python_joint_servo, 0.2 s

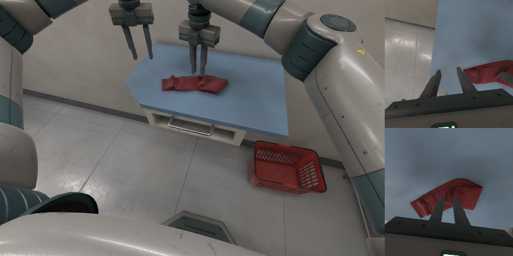R joints 94 -9 -85 52 90 -97 75, 677 141 858, -1 -1 -100, -23 -97 1, 26. L joints 97 47 -85 83 94 -101 55, 671 364 895, -1 0 -100, 32 -95 0, 50. Torso joints 534. Base. Camera 127 22 1250, 57 15 -81, 25 -97 0
right.servo_j([1.643, -0.159, -1.475, 0.914, 1.576, -1.687, 1.312])
right.gripper.move(0.026)
left.servo_j([1.694, 0.822, -1.477, 1.449, 1.634, -1.766, 0.961])
left.gripper.move(0.050)
torso.move(0.534)
base.move(0.000, 0.000, 0.000)

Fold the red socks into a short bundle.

right.servo_j([1.676, -0.028, -1.470, 1.110, 1.623, -1.713, 1.373])
